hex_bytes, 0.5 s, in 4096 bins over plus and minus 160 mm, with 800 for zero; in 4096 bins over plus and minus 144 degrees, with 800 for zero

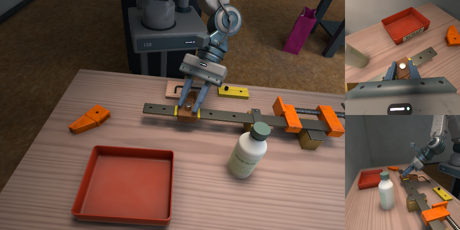R 64 394 392, -35 71 -62, -87 0 50, 32. Camera 475, 4 74 67, 100 -5 0

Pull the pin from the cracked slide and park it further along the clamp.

82E7FC7D9800800800E25
